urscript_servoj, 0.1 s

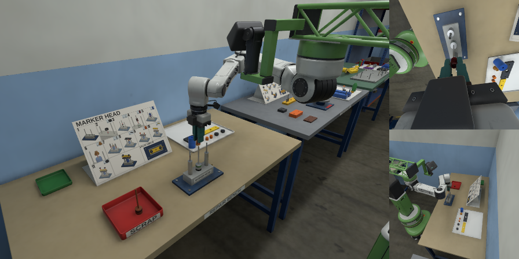R joints 12 96 -98 135 88 -80 24, 610 287 1014, 0 0 -100, 99 15 0, 16. Torso joints 462. Base. Camera -83 773 1484, 74 -50 -45, -56 -83 0
servoj([0.2077, 1.6821, -1.7178, 2.3603, 1.5418, -1.3904, 0.4213])
rq_move(212)
set_torso([0.462])
set_base([0.000, 0.000, 0.0000])

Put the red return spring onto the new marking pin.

servoj([0.2067, 1.6703, -1.7430, 2.3609, 1.5151, -1.3811, 0.4250])
rq_move(255)
set_torso([0.463])
